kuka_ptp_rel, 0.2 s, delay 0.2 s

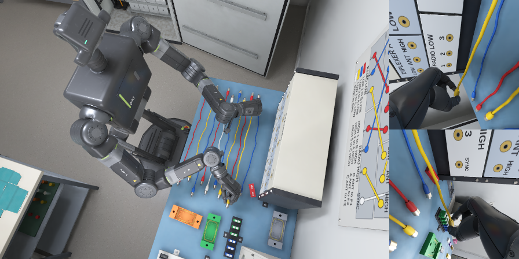R joints 31 20 -39 92 -26 -91 13, 534 -291 85, 2 -77 -64, 100 -2 5, 3, tips 14 34 124, 17 58 126, 6 45 64, -10 43 57, -22 42 51. L joints 35 8 -46 84 -31 -95 16, 543 184 86, 6 77 -64, -100 3 -5, 2, tips 14 -35 124, 16 -59 126, 7 -45 63, -10 -43 57, -22 -41 52. Torso joints 387. Base. Camera 529 -346 1150, -21 29 -93, 95 29 -12

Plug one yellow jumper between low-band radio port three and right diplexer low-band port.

R: PTP_REL {A1 -0.30, A2 2.83, A3 -0.09, A4 7.07, A5 3.78, A6 0.45, A7 -4.76}
R: GRIP(0.0)
L: PTP_REL {A1 -0.28, A2 2.58, A3 -0.62, A4 8.13, A5 3.37, A6 -0.19, A7 -5.49}
L: GRIP(0.0)
